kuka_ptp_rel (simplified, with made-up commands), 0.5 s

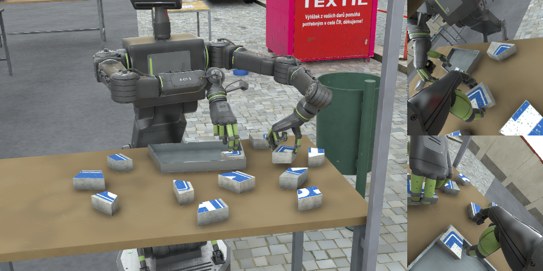R joints 90 3 -92 98 48 -95 98, 477 85 92, 9 -2 -100, 99 -7 9, 60, tips 15 9 124, 24 84 126, 6 84 126, -10 41 64, -21 39 57. L joints 85 32 -85 46 117 -108 -117, 524 264 63, -1 1 -100, 72 69 0, 52, tips 15 -13 124, 24 -80 125, 7 -80 125, -10 -42 56, -22 -42 51. Torso joints 384. Base. Camera 1871 -469 705, -88 30 -36, 33 94 -3

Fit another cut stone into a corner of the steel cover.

R: PTP_REL {A1 0.04, A2 22.02, A3 2.52, A4 -0.44, A5 14.78, A6 31.91, A7 -49.93}
R: GRIP(60.7)
R: SET_ring({ring_x 0.1, ring_y -1.3, ring_z 1.5})
R: SET_little({little_x -0.2, little_y -0.1, little_z 2.5})
L: PTP_REL {A1 6.48, A2 3.00, A3 -6.19, A4 34.43, A5 5.75, A6 -2.19, A7 -2.40}
L: GRIP(37.6)
SET_torso({t1 -1.1})
